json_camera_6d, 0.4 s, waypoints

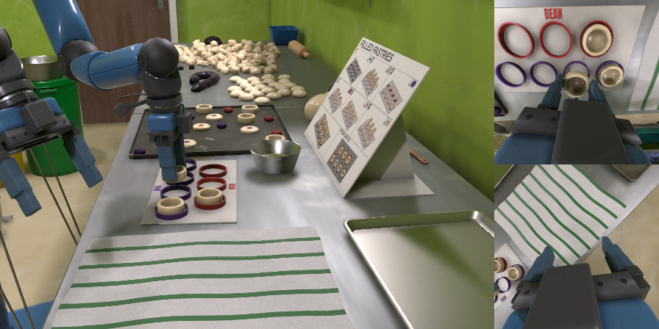R -249 35 697, 49 87 2, -53 32 -79, 94. L -147 8 1046, 8 93 36, -18 37 -91, 51. Base. Camera 456, -1 -93 -37
{"right": {"position": [-0.249, 0.035, 0.697], "rotation": [0.694, -0.376, -0.614, -0.525, 0.320, -0.789], "gripper": 0.094}, "left": {"position": [-0.147, 0.008, 1.046], "rotation": [0.981, -0.011, -0.193, -0.175, 0.371, -0.912], "gripper": 0.051}, "base": [0.000, 0.000, 0.000]}

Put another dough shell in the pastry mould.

{"right": {"position": [-0.248, 0.034, 0.697], "rotation": [0.700, -0.374, -0.608, -0.515, 0.325, -0.793], "gripper": 0.094}, "left": {"position": [-0.148, 0.033, 1.055], "rotation": [0.981, -0.016, -0.191, -0.172, 0.366, -0.915], "gripper": 0.050}, "base": [0.000, 0.000, 0.000]}
